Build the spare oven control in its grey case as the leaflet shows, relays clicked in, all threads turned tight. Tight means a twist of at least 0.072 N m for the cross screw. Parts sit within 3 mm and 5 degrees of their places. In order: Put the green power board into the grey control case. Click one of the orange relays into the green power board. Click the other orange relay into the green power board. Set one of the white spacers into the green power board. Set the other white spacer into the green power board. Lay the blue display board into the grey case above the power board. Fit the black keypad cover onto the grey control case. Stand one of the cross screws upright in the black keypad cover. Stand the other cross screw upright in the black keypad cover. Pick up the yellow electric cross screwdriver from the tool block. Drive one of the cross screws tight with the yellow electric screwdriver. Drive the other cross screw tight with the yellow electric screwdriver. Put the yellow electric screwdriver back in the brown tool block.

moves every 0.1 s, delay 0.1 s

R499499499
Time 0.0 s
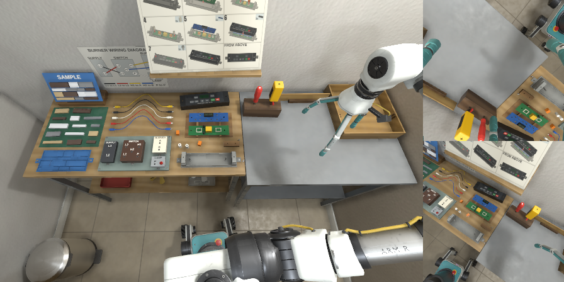C564 R598657338500600500401500485175t500404700i583548700m417548700e625600254

R499503497500498500500t500506500i495497500m505497500
R499510495500495500500t500512500i490494500m510494500
R500525491500488500500t500512500i490494500m510494500
R501542486500481500500t500511500i491495500m509495500
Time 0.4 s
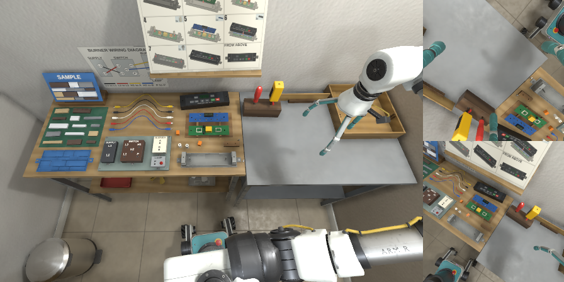C564 R598660337500600500402500482160t500414700i575543700m425543700e626601254

R502558481500473500500t500511500i490495500m510495500
R503569478500468500500t500511500i491495500m509495500
R502574476501465500500t500511500i491495500m509495500
R501576476501465500500t500511500i491494500m509494500
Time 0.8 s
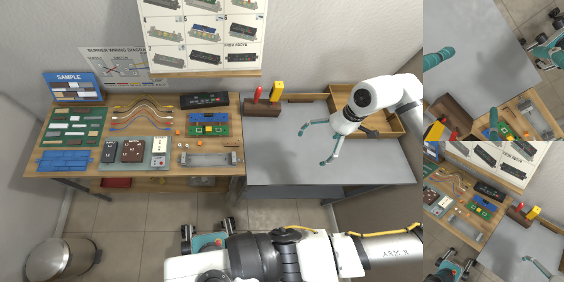C564 R599682330500600500414500449129t500430700i562536700m438536700e636620250

R497575477500464500500t500511500i491494500m509494500
R494572479500463499500t500511500i490494500m510494500
R482562484500462499500t500511500i490495500m510495500
R469548491500462500500t500511500i490495500m510495500
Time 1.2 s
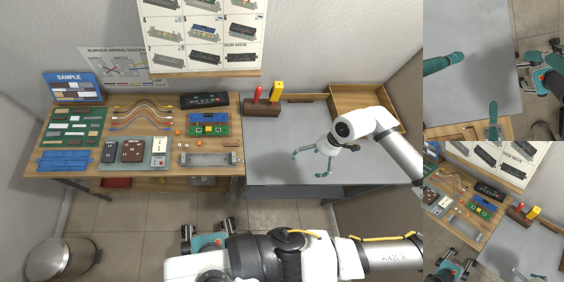C564 R598704324500600500438500421103t500443700i551529700m449529700e639628245

R454530499500464500500t500512500i490494500m510494500
R446514506500467500500t500512500i490494500m510494500
R441503511500470500500t500512500i490494500m510494500
R439498513500471500500t500512500i489494500m511494500e490591571
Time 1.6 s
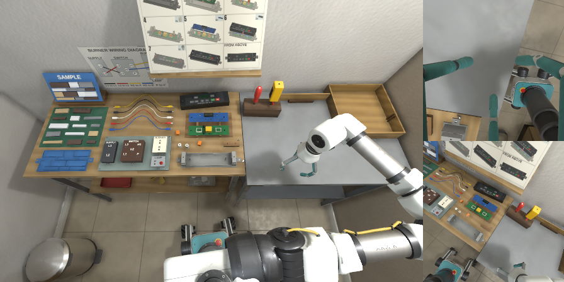C564 R584715324500600500476500403073t500459700i538522700m462522700e641638254

R437497514500472500500t500506500i489494500m511494500e478585576
R433495515500470500500t500505500i495497500m505497500e467563578
R427494516500468500500e460538578
R422494517500465500500t500509498i492495498m508495498e455516577
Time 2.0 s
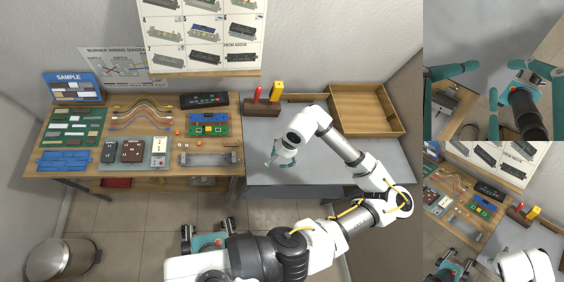C564 R560714329499600500514500401050t500470700i527516700m473516700e631670285

R419495518500463500500t500501500i498499500m502499500e453497573
R419495518501463500500e451482567
R419494517501463500500e450471561
R420494517501463500500t500499500e447465555
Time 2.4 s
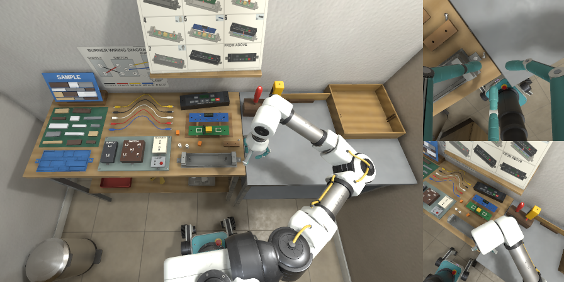C564 R534713335500600500554500416045t500471700i525515700m475515700e614667310

R420495517500463500500e443462550
R422495517500464501500e441470543
R426496516501466501500e440481537
R436496513501471501500
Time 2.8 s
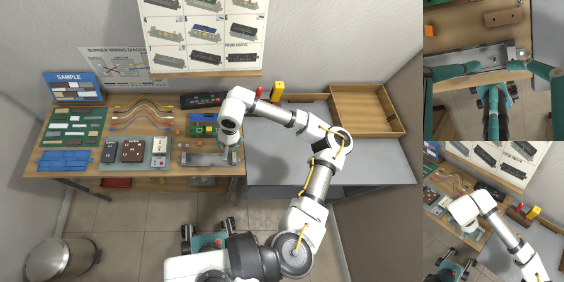C564 R509711341501600499583499445046t500471700i525515700m475515700e593657326

R452497509501478501500
R470497505500486501500
R485498502
hold
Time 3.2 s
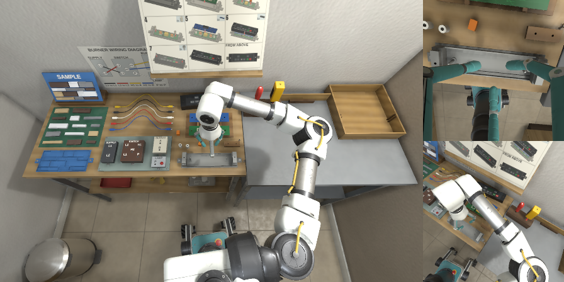C564 R497710344500600499593499462046t500471700i525515700m475515700e583655331

hold
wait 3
R499498499
R498498498
hold
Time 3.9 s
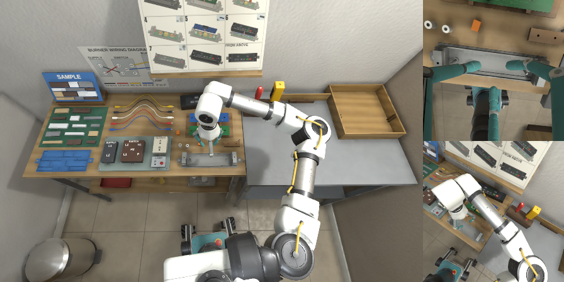C564 R496710344500600499593500463046t500471700i525515700m475515700e582655332

hold
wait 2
R499500504502498499500
R499503512503495498500
R498508525506491496500
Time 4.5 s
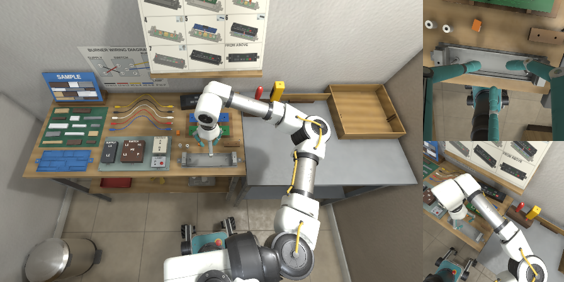C564 R496710345500600500593500464046t500471700i525515700m475515700e581655332

R498513538508487495500
R497517550510483493500
R497519556512481491500
R497520556512481490500
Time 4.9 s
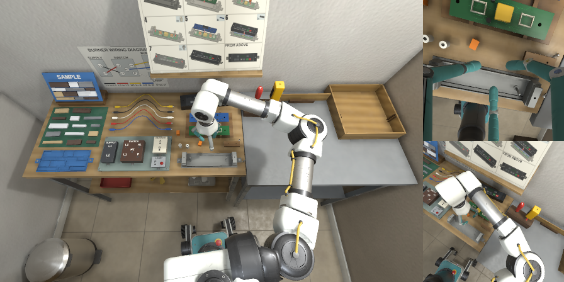C564 R495715358505599509598497479046t500471700i525515700m475515700e576655334

R498520551511482490500
R498517539508486493500
R499513526506490495500
R499507513
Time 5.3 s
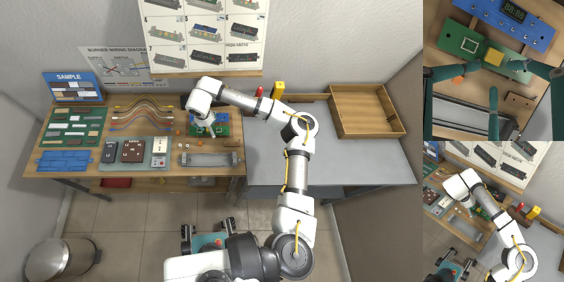C564 R495721374512597521599488496046t500471700i525515700m475515700e572654335

hold
hold
hold
R499504499
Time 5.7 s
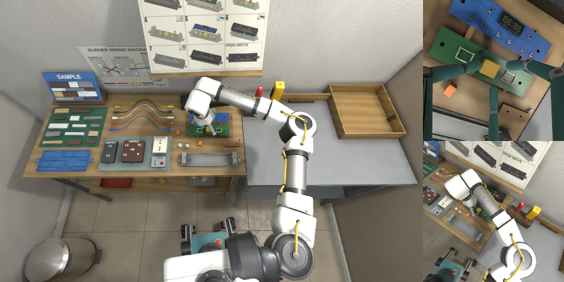C564 R495723378513596524599487500046t500471700i525515700m475515700e571655335

R498509500500500499500
R498515501
R498518501
R498517500
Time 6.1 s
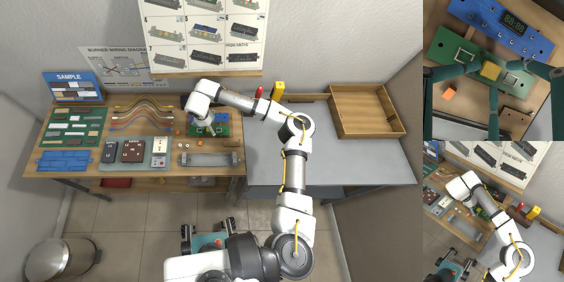C564 R495727378514596524599486500046t500471700i525515700m475515700e570656335

R499514499
R499508499
R499504499
hold
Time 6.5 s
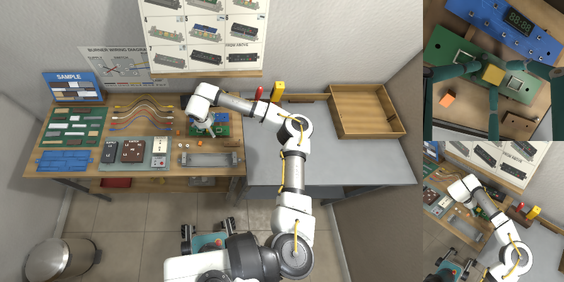C564 R495731379514596524599486500045t500471700i525515700m475515700e570659335

hold
Rt500505500i495497500m505496500
Rt500511500i490494500m510493500
Rt500505499i493496498m506496498
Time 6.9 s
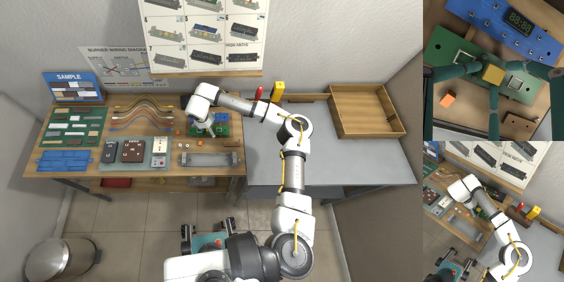C564 R495731379514596524599486500039t500474699i522513700m478513700e570659335

Rt500512496i484491494m515491494
Rt500518493i475486489m523486490
Rt500512496i483491494m517491494
R499495498t500510498i483492495m517492495
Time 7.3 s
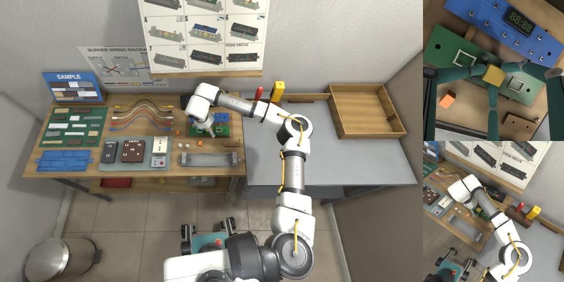C564 R495732379514596524599486500026t500482697i518509698m482509698e570659335

R499490498t500509498
R499480494
R499469486i483493494
R499466470
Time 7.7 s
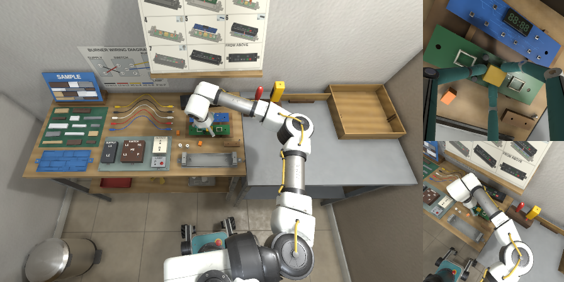C564 R495728378514596524599486500027t500481698i518509699m482509699e570658335

R500473453t500511497i480492493m520491493
R501484440t500513496i478490492m523490492
R501493433t500515495i475488490m526489490
R501497433e507493498
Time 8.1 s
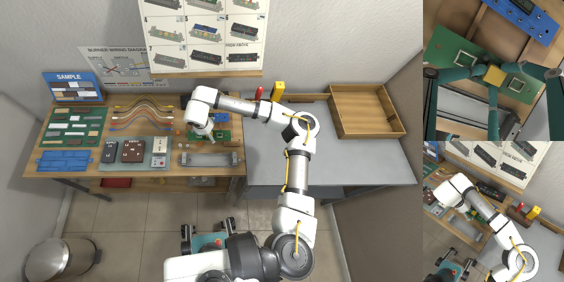C564 R495720363514596525599486500026t500482698i518510699m482509699e573654335

R501499436i475489490e503484498
R501499446
R500500460
R500500475
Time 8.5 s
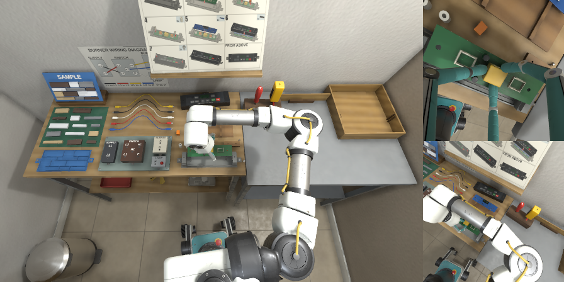C564 R496721344514596525599486500026t500483697i518510699m482510698e574651335

hold
R500499494
hold
hold
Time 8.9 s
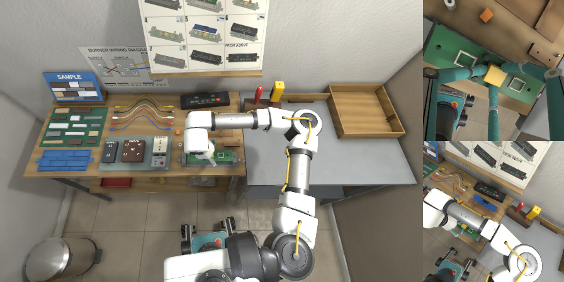C564 R496721339514596524599486500026t500483697i518510699m482510698e573650335

Ri474490491m527489490
R498499499
R497503500498500500500
R496508500496501499500
R496511501495501499500
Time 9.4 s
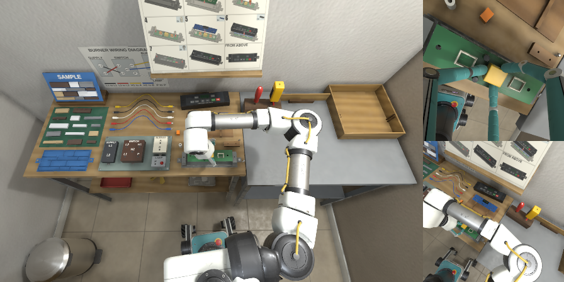C564 R496721339514596524599486500026t500483697i518510699m482510699e573651335

R497512500496501499500
R498511500
R499512499t500513496i473490490m528490489
R499514499
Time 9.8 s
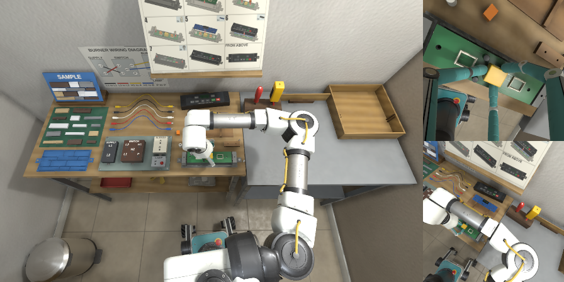C564 R495725339515597519599485500026t500483697i518510699m482510699e572654335

R499517499
R499517499
R499514499
hold
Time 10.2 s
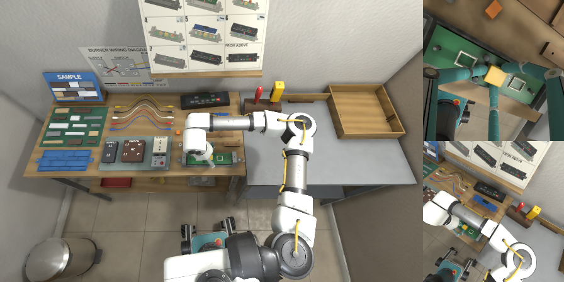C564 R495731339515597518599485499026t500483697i518510699m483510698e572657335

hold
hold
hold
Rt500506498i486495495m515495495
R499499499t500501500i500500501m500500501
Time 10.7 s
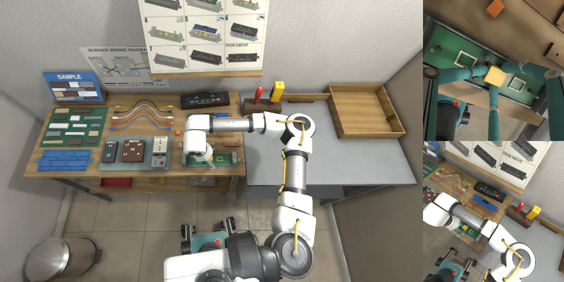C564 R495733339515597519599485499026t500483697i518510699m482511699e572658335

Rt500499500i501500500m499500500
Rt500498500i501501500m499501500
Ri501501499m499501499
Rt500498500i501501500
Ri501501500m499501500
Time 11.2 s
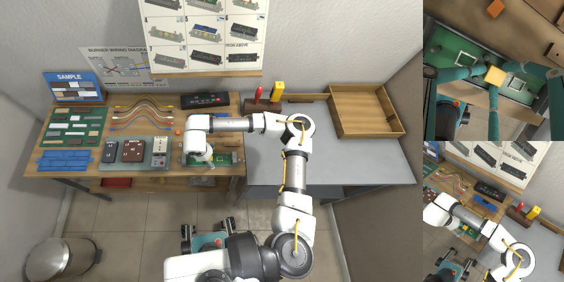C564 R495733339515597519599485499033t500480698i521512699m480512699e572658335

hold
R500495499t500497501i501501500
R500488499t500496501m499501500
R498477502500505502500t500496501i501501500m498501500
R495467507499513505500
R491466517498522508500t500498501m499500501
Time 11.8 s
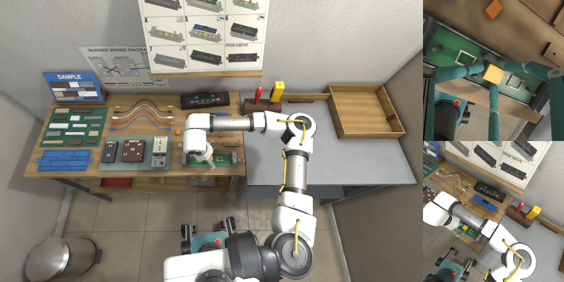C564 R495730340515597518599485499037t500476699i522513699m478513699e572656335

R487474526496529510500
R484485534496533510500
R482493539495535510500
R482502538495535509500
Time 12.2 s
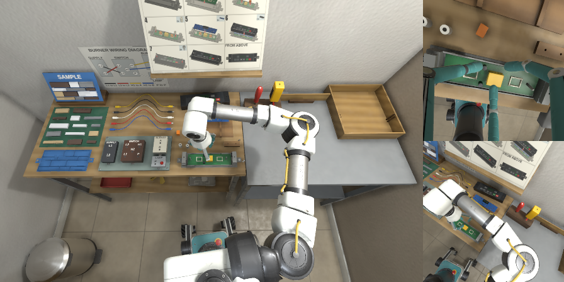C564 R491721347509599511595495470040t500474700i522513699m477513700e573655335

R484510534495534508500
R488516526495529506500
R492516517496522504500
R495512509498514503500
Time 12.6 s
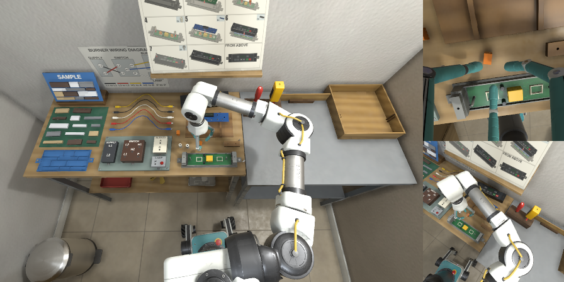C564 R485725359502600501575499434040t500473700i522513699m477513700e569660336

hold
hold
hold
hold
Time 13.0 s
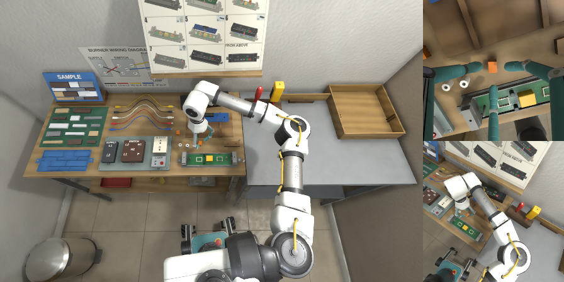C564 R484727360500600500569500427040t500473700i522513699m477513700e569661336

R499503499500499500500t500501500m501499500
R499507499500497500500t500506499i493496499m508495498
R499513499500496500500t500502500i499499500m502499500
R498517498500496500500t500504499i496498499m505498499
R498516498t500500501i501500501m499501501
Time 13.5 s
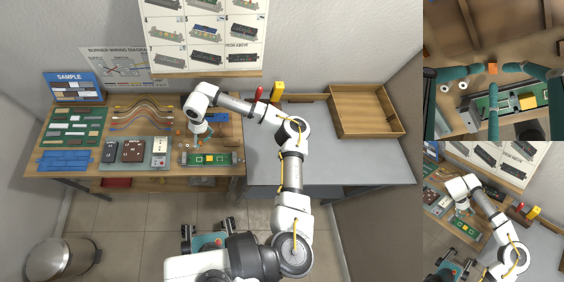C564 R484729360500600500570500429031t500477699i519511699m482510699e569662335

R499513498
R499507499
hold
hold
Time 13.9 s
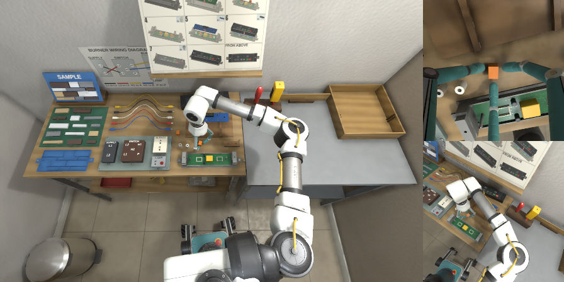C564 R484734360500600500572500430032t500477700i520511700m481511700e569665335

R499500499
hold
hold
Rt500506500i495497500m505497500
hold
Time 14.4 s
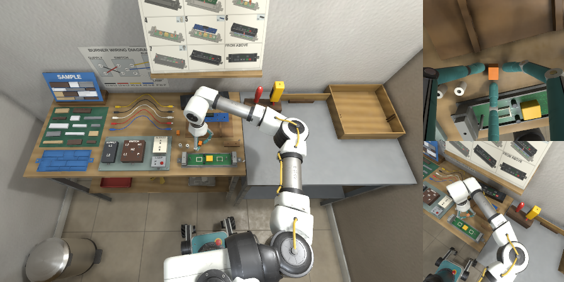C564 R484735360500600500572500430029t500479700i519511700m482511700e569665335

Rt500506500i495497500m505497500
Rt500505500i495497500m504497500
Rt500504499i496498499m504497499
Rt500508497i491495496m509495496
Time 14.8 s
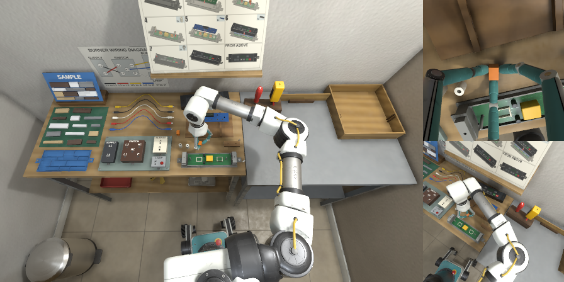C564 R484735360500600500572500430017t500485700i514508700m488507700e569665335

Rt500512495i486492494m513492494
Ri486491495m513493495
R499494499t500507498i491493497m508496498
R499487499t500506498m508496497
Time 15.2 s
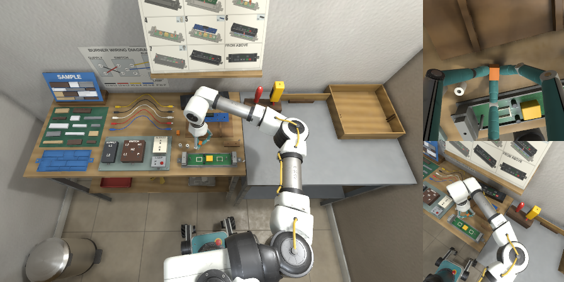C564 R484735360500600500572500430013t500487699i512508699m489506699e569665335

R501477497500504500500i491492496m508495497
R505468494500512499500e507483500
R511466489500521499500
R516470484500530499500
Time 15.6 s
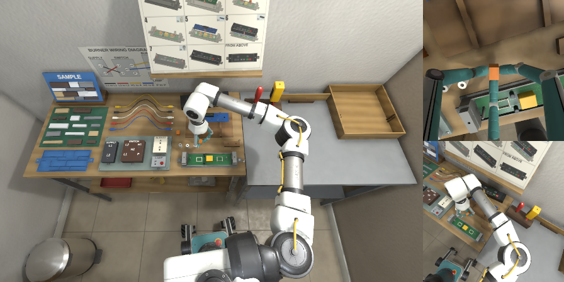C564 R485727359500600500566500425014t500487699i513507699m489506699e570662335

R521480479500535500500
R524489477500538500500
R527495475500539500500
R528498474500539500500
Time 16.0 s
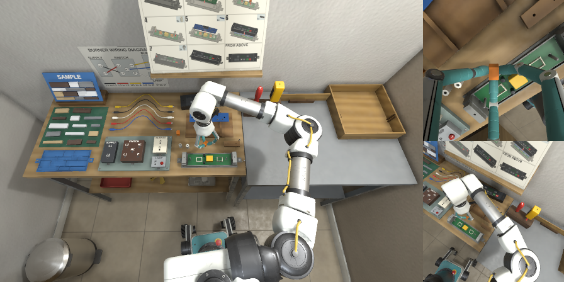C564 R492721353500600500533500405014t500487699i513507699m489506699e577658334

R528500473499539500500
R527502474499539500500
R525507476499538499500
R521513479499537499500
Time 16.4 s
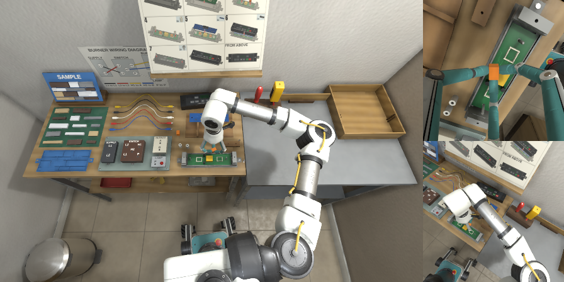C564 R501721345500600500488500401014t500487699i513507699m489506699e587659330

R516516484499532499500
R510514489500524500500
R506510493500515500500
hold
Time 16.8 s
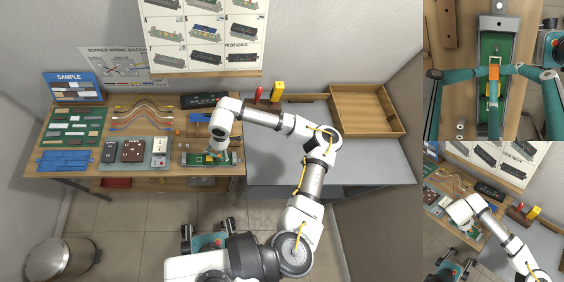C564 R507726340500600500455500411014t500487699i513507699m489506699e593662326

hold
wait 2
R499502500500500498500
R498506500499500496500
R498508500499500496500
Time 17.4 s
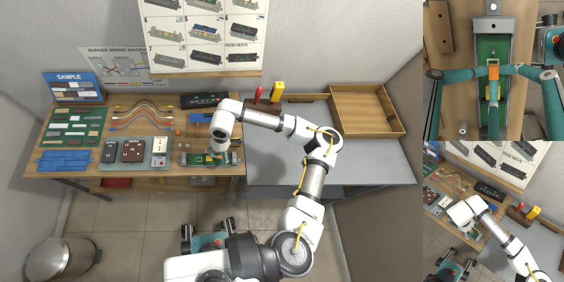C564 R507727340500600499451500413014t500487699i513507699m489506699e594663326

R498509500499500496500
R499508500
R499507499i491492496m507496497e500500500
hold
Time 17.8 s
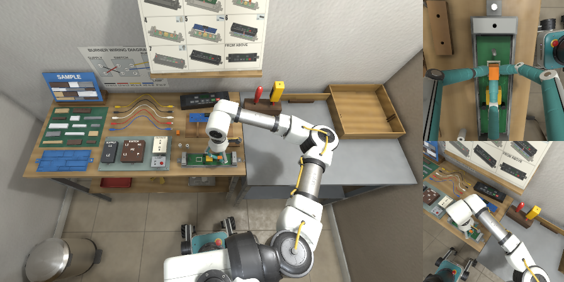C564 R507731340505600498451501413014t500487699i513507699m489506699e591664327

hold
hold
hold
Rt500503499i495496498m503498499
R499499499t500499500i500500501m501500500
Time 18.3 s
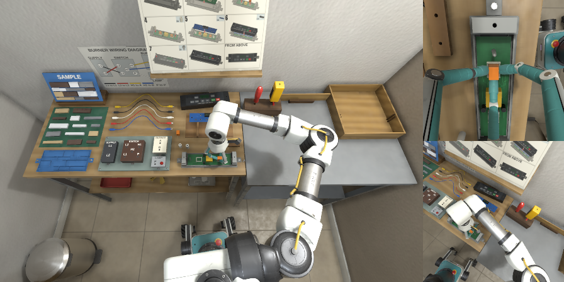C564 R507732340505600498451501413014t500486699i513507699m489506699e591663327

Ri501500500m499501500
Rt500499500i501501500m499501500
Rt500498500i502501499m498501500
Rt500497500m497501500
